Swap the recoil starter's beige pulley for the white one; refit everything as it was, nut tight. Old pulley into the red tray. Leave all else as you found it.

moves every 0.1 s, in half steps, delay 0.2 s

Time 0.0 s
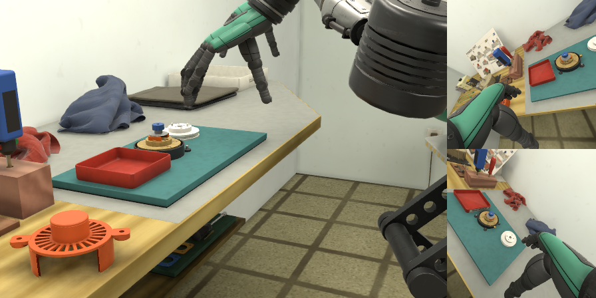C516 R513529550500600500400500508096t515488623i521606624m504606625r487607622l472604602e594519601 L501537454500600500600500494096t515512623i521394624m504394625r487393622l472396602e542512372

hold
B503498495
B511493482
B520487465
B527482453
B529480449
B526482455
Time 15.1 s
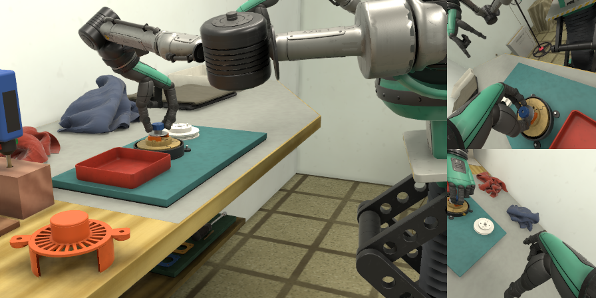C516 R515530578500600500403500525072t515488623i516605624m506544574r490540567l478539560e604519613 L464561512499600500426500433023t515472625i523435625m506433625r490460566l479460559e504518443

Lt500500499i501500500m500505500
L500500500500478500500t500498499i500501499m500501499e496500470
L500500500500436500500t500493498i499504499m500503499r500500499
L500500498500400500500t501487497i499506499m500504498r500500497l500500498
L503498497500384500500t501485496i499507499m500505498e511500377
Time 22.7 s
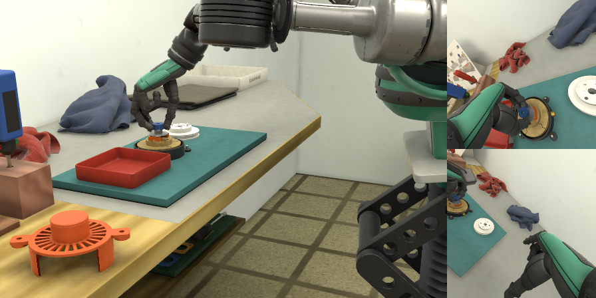C516 R515530578500600500403500525072t515488623i516605624m506544574r490540567l478539560e603520613 L465561512501600501598499517018t515471624i524438626m506438625r490459557l478458551e503504432

L502500500498380498500e516510614
L502500500497380497500e526504614
L500500500496388499500
L502500500498426500500e524508569
L502500500
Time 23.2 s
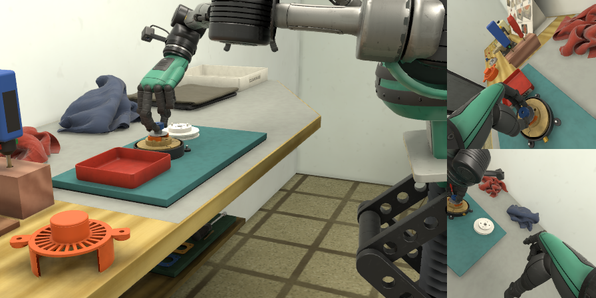C516 R515530578500600500403500525072t515488623i516605624m506544574r490540567l478539560e604520613 L464561513500600501536499593018t514470624i524438626m505438625r490458556l478458551e508506459

hold
hold
hold
Lt502493499i499504499m500503499
L500502500500506500500t499500500i500501500m500501500
L500500500500546500500t500501500i500499500m500499500e489470467
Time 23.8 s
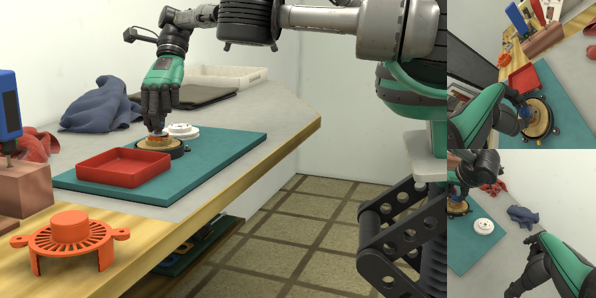C516 R515530578500600500403500525072t515488623i516605624m506544574r490540567l478539560e604519613 L465561513500600500524500597018t515470624i524437626m505437625r490458556l478458551e509506463

L500500500500588500500t500502500i500498500m500498500
L502500498500614498500t501502500i500498500m500498500e478454407
L502500498500618498500t500503500i500497500m500497500
L502498498500618500500t500504500i500494500m500494500r500500503l501502502
L502498500500618500500r500501504l500501502
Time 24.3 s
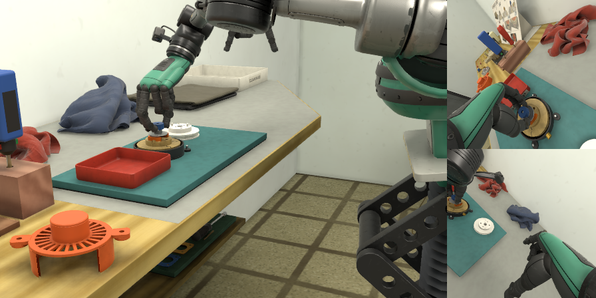C516 R515530578500600500403500525072t515488623i516605624m506544574r490540567l478539560e604519613 L465561513501600500587500549025t514474624i524434626m505434625r490458556l478458551e505498446

L502498500500618500500m501497500r500502508l501502506
L500498498502618500500l500500504e507506397
L500498498502616498500i500500499l500501502
L500498498502612498500r500500502l500500502
L498498500502604498500r500500502
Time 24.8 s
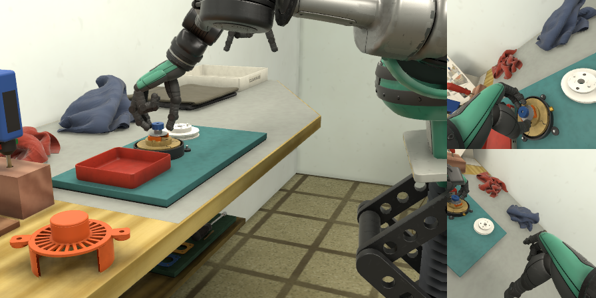C516 R515530578500600500403500525072t515488623i516605624m506544574r490540567l478539560e604519613 L465561512500600499587499451032t514476624i524429625m506430625r490460564l478460556e505498420

L496500499502596500500e505526468
L496500499502592500500l500500502
L498500500502590498500
L498498502500592498500e490566525
L498498502500600498500
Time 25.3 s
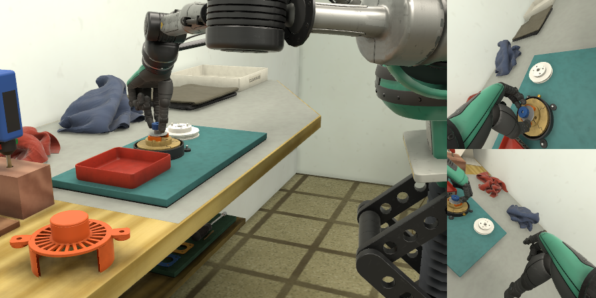C516 R515530578500600500403500525072t515488623i516605624m506544574r490540567l478539560e604520613 L465561512499600499530499405032t514476624i524429625m506430625r490460566l478460559e506506413

L498502500500610500500
L500500500500616500500
L500500500500618500500
L502498500500588498500l501501500
L502498502500542500500
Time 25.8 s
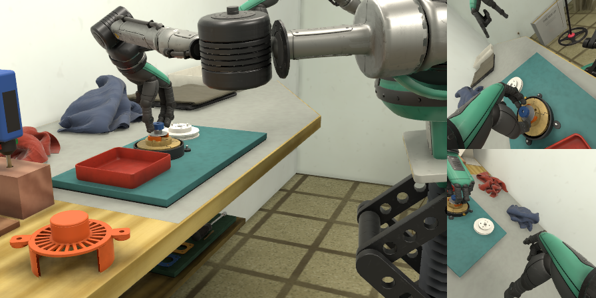C516 R515530578500600500403500525072t515488623i516605624m506544574r490540567l478539560e604520613 L465561512500600501433500426032t514476624i524429625m506430625r490460566l478460560e503516434

hold
hold
L500500498
hold
L500500500
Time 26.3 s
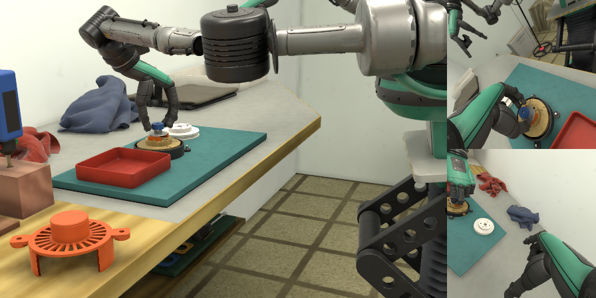C516 R515530578500600500403500525072t515488623i516605624m506544574r490540567l478539560e604520613 L465561512499600501426500432032t514476624i524429625m506430625r490460566l479461560e504516442

Lt501496500i500503500m500504500
Lt501495500i500504500m500505500
L500500500t500495500m500505500
Lt500495500i500504500m500505500
Lt500496500i500504500m500505500
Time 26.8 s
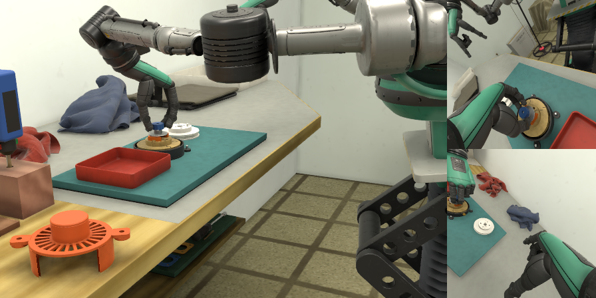C516 R515530578500600500403500525072t515488623i516605624m506544574r490540567l478539560e604520613 L465561512499600500427500432024t515472624i524433625m506434625r490460566l479461560e504516441

Lt500501500m500505500
L500500500498488500500i500504500m500500499
L500500500498446500500i500504500e499502430
L498500498500406500500t500498499i500499500m500502499
L501500496502384500500t500492498i499501499m500505499r500500499e508490373
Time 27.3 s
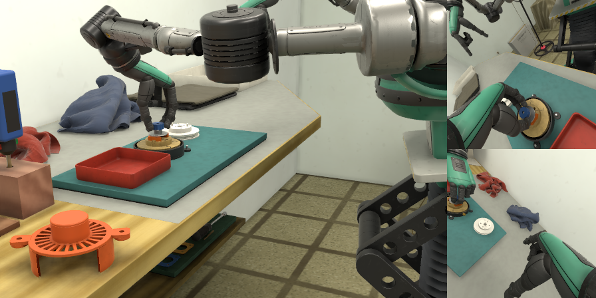C516 R515530579500600500403500525072t515488623i516605624m506544574r490540567l478539560e604520613 L465561513499600499437499422021t515473625i524437625m506437625r490460566l479461560e503516437

L503500497502384500500t501488497i499504498m500507498r500500497l500500498
L502498498502392500500t501486496i499507498m499508497l501500497
L502498500502400500500t501488497r500500497
L504500501502404500500r500500497l501499497
L504500501502404500500i499505499r500500497
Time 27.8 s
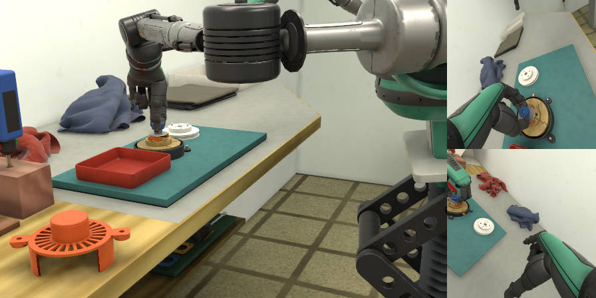C516 R515530578500600500403500525072t515488623i516605624m506544574r490540567l478539560e604520613 L464561512500600499526499404018t515470624i524437625m506438625r490460563l479461557e506511414

L504500501500402500500t502488497r500500497l500500498
L502500502500396500500r500500497l500500498
L502500502498390500500
L502500502498384500500r500499497l500499498e486484581
L500500502498382500500
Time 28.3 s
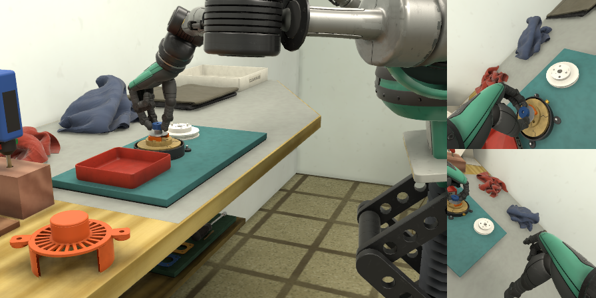C516 R515530578500600500403500525072t515488623i516605624m506544574r490540567l478539560e604520613 L465561512501600500591499459018t515470624i524437625m506438625r491460559l479461554e505505418

L500500502498380502500
L500500502498380502500r499499499l500499499e500508611
L500500502498380500500
L500500502498380498500e518504615
L500500502498380498500r500498499l500499499e526504612
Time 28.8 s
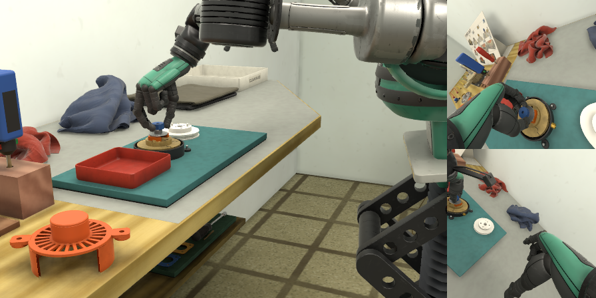C516 R515530578500600500403500525072t515488623i516605624m506544574r490540567l478539560e603520613 L464561512500600501576499565018t515471624i524438625m506438625r490459557l478459552e504505443

L502498500498392500500e529508601
L502500500498432500500
L502500500498472500500
hold
hold
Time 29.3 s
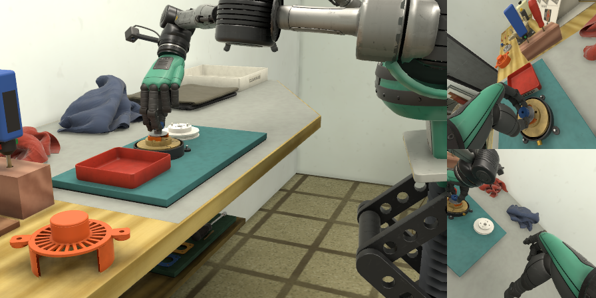C516 R515530578500600500403500525072t515488623i516605624m506544574r490540567l478539560e604520613 L465561513499600501524500597018t514471624i524438625m506438625r490457556l478458551e509507462

Lt501490498i499504499m500506498
L500498502500500498500t501495499i499502499m500503499
L500498500500508498500t500501500i500501500m500499500e498488498
L500498502500546498500i500499500e491464467
L500500500500588500500t500502500i500499500m500499500
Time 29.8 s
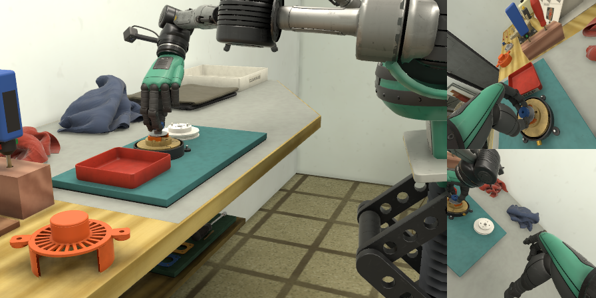C516 R515530578500600500403500525072t515488623i516605624m506544574r490540567l478539560e604520613 L465561513500600500526499597019t514471624i524437625m505437626r490457556l478458551e509506462

L502502498500614500500t500502500i500498500m500499500e478456405
L502502498500618498500t500504500i500497500m500497500
L502500498500618498500t500504500i500495500m500493500r500501502l500501501
L502498500500618500500m501493500r500502506l501502505
L502498500500618500500i500497500m501496500r500501505l500502504
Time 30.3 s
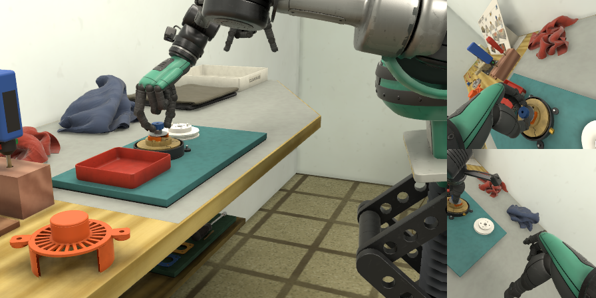C516 R515530578500600500403500525072t515488623i516605624m506544574r490540567l478539560e604520613 L465561513501600499595499530029t514476624i524432625m505432626r490458557l478459551e505497440

L502498498502618500500t501501500m501499500r500501503l501502506e507506397
L502498498502616498500r500502504
L500498498502612498500l501500504
L498498500502604500500l500500502e509520449
L496500499502596500500r500500502
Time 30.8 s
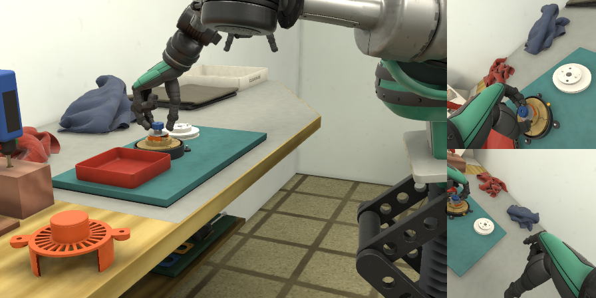C516 R515530578500600500403500525072t515488623i516605624m506544574r490540567l478539560e604520614 L465561513500600498576499435032t515477624i524430625m507429626r490461564l479461559e506500417

L496498499502592498500
L498500500500590498500r500499501
L498500500500590498500e491568523
L498500500500598498500
L498502500500610498500
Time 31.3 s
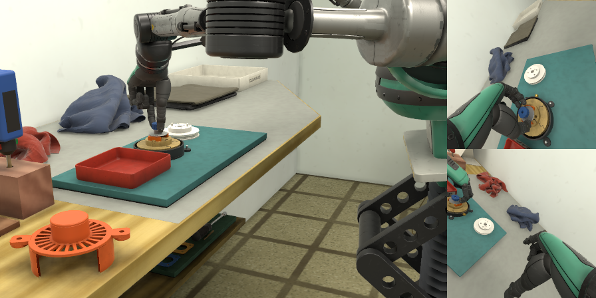C516 R515530578500600500403500525072t515488623i516605624m506544574r490540567l478539560e604519613 L465560512499600499514499401032t515477624i524430625m507429626r490460566l479461559e505509415

L498500502502618500500
L500500502502618500500
L502500500500586500500
L504498501500542500500
L500498498498512502500
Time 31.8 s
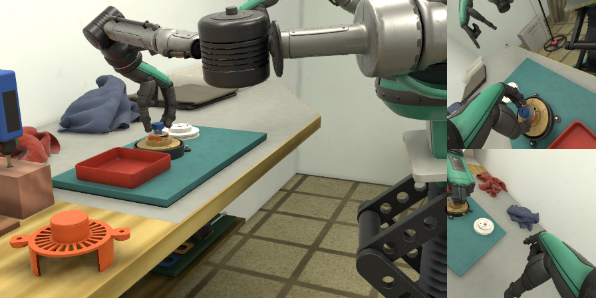C516 R515530578500600500403500525072t515488623i516605624m506544574r490540567l478539560e604520613 L465561513500600501430501429032t515477624i524430625m507429626r490460566l479461559e504516440

hold
hold
Lt500496500i500504500m500504500
L498500500t500495500i500505500m500506500
Li500505500
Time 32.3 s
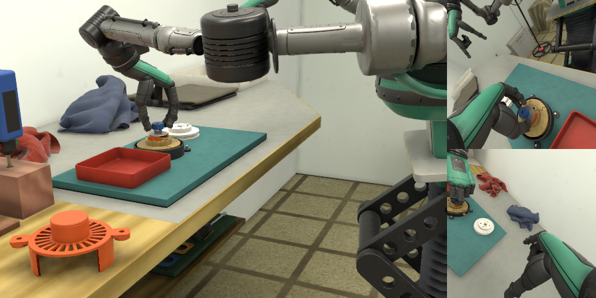C516 R515530578500600500403500525072t515488623i516605624m506544574r490540567l478539560e604520613 L465561512499600500426500433031t515476624i524431625m507430626r490460566l479461559e504516442

Lt500496500i500505500m500506500
Lt500496500i500505500m500506500
L500500500500492500500t500496500i500501500m500501500
L500500500498454500500t500498500i499502500m500502499e497502440
L498500498500410500500t500493498i499503499m499504498r500500499l500500499
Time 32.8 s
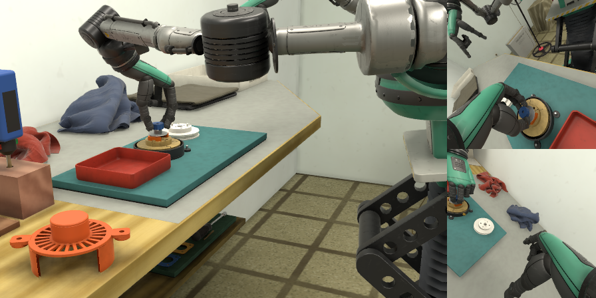C516 R515530578500600500403500525072t515488623i516605624m506544574r490540567l478539560e604520613 L465561512499600500427499432020t515472625i524437626m507436626r490460566l479461559e504516441

L500500498500386500500t501489496i499506498m499507497r500500497l501500497e508494371
L500500498502382500500t501488496i499507497
L502500500502390500500t501488497i499509498m500508497r500500497
L502500500502400500500r500500497l501499497e512460445
L502500500502404500500
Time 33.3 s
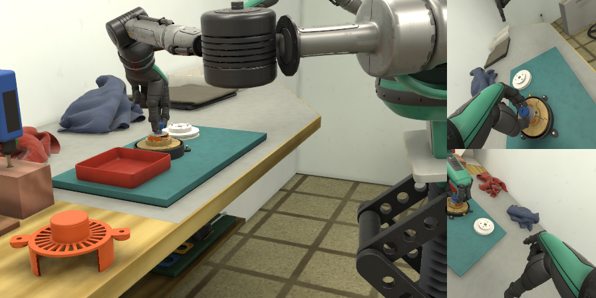C516 R515530578500600500403500525072t515488623i516605624m506544574r490540567l478539560e604520613 L465561512500600499515499401018t515470624i524437625m506437625r490460562l479461556e505513416

L502500500500404500500i498507498r500500497e504466491
L502500500500404500500r500500497l500500498
L502500500500398500500
L502500500498390500500
L500500502498384500500r499499498l500499499e487482579
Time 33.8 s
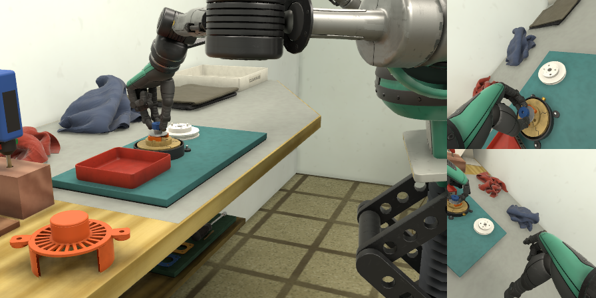C516 R515530578500600500403500525072t515488623i516605624m506544574r490540567l478539560e604520613 L465561512501600500579499439018t515470624i524438626m506437625r491460558l479460553e506505415

L500500502498382502500
L500500500498380502500
L500500500498380500500t502487496m500506498r500498499l500499499e498508612
L500500500498380500500
L500500500496380499500e515508618
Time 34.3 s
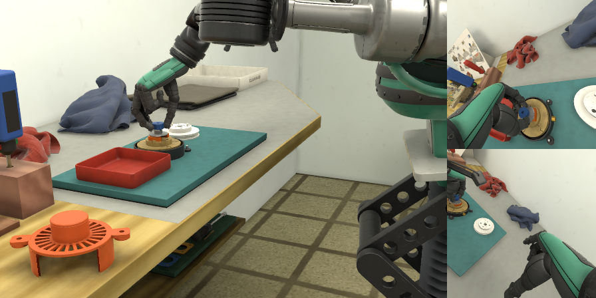C516 R515530578500600500403500525072t515488623i516605624m506544574r490540567l478539560e604519613 L465561512501600501594499535018t514470624i524438626m506438625r490459557l479459552e504504437

L500500500497378497500e525502616
L500500500498384500500
L502500500498422500500
L502500500498466498500
L502500500500492498500
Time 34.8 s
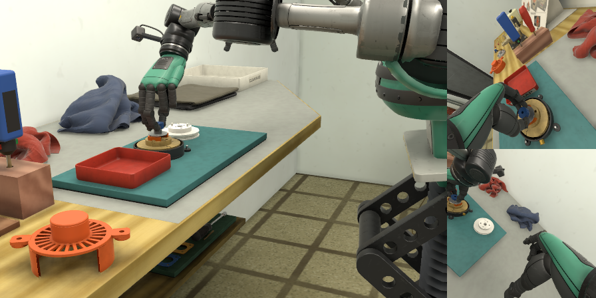C516 R515530578500600500403500525072t515488623i516605624m506544574r490540567l478539560e604520613 L464561512500600500525500597018t514470624i523438626m506437626r490458556l478458551e509507461

Lt503491498i500504499m500505499r499499499
hold
Lt501495499i500502499m500503499e502492502
Lt499499500i499501500m500500499r501501500
L502498502498522500500t499501500i499500500m500499500
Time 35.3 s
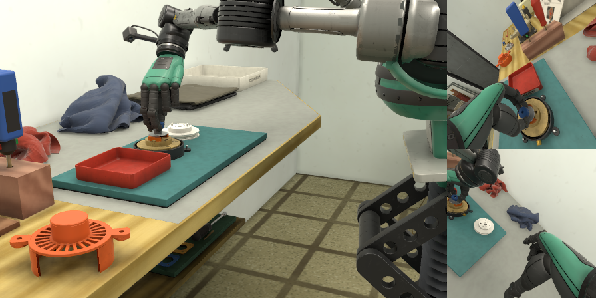C516 R515530578500600500403500525072t515488623i516605624m506544574r490540567l478539560e604519613 L465561512500600501523499597019t515471624i524438626m507437626r489457556l478458551e509507462

L502500502498564500500t499501500i499499500m500499500e487464450
L502500500500600500500t500502500i500498500m500498500
L503500497500616498500t500503500i500498500m500498500
L502498498500618498500t500506500i500493499m500493499r499500503l500501501
L502500498500618500500t501504500r499501503l500502505e491480392
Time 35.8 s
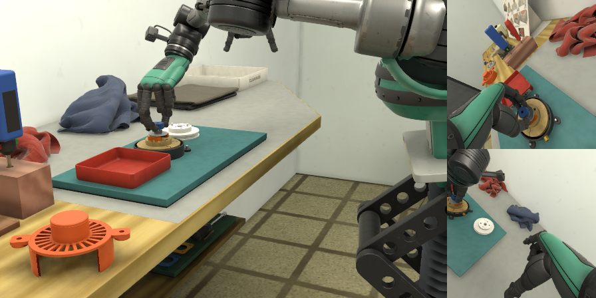C516 R515530578499600500403500525072t515488623i516605624m506544574r490540567l478539560e604520613 L465561513501600500580500560025t514474624i524434626m506434626r491458556l478458551e506499449

L502498498502618500500t501502500i500496500m500496500r500501507l500501504
L502498498502618498500i500499500r500501505l500501503
L500496498500618498500m500501500l501502503e509506404
L500498498500616500500r500500502l501502503
L498496500502610500500r500500502
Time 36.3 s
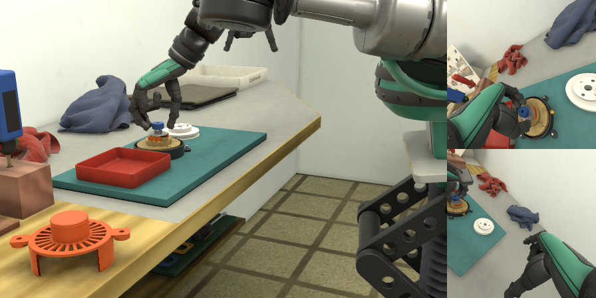C516 R515530578500600500403500525072t515488623i516605624m506544574r490540567l478539560e604520613 L465561512501600499596499471033t515477624i524430625m506429626r490459563l478461556e505498423

L498500500502602498500r500500502
L496498499502594498500r500500502l500499501
L496500499502590498500
L496498501502590498500l500499501
L498498502502594498500e488564534
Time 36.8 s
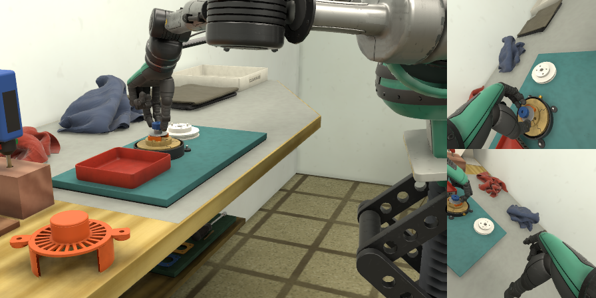C516 R515530578500600500403500525072t515488623i516605624m506544574r490540567l478539560e604519613 L465560512500600499531499405032t515477624i524430625m506430625r490460566l479461559e506505413

L498498500500604500500
L498502498500614500500
L500498502500618500500
L502500502500610500500
L503498503500570500500
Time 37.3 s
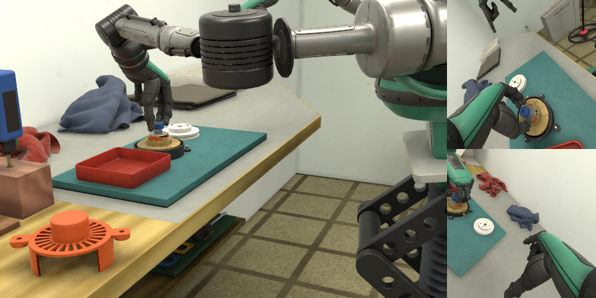C516 R515530578500600500403500525072t515488623i516605624m506544574r490540567l478539560e604520613 L464560512500600500450500413032t515477624i524430625m506430625r490460566l479461559e503516430

hold
hold
hold
hold
hold
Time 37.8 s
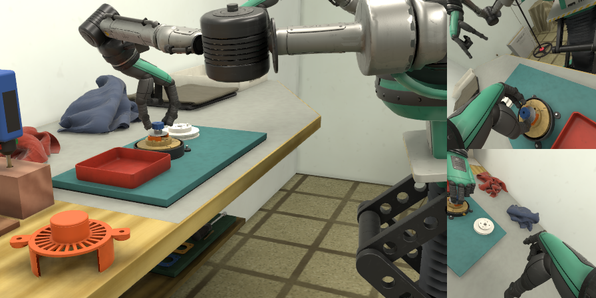C516 R515530578500600500403500525072t515488623i516605624m506544574r490540567l478539560e604520613 L465560512500600500426500432032t515477624i524430625m506430625r490460566l479461559e504516442

L500498500t500497500i500503500m500503500
Lt500495500i500504500m500505500
Li500504500m500505500
L500500500t500496500i500504500m500505500
Lt500496500i500504500m500505500
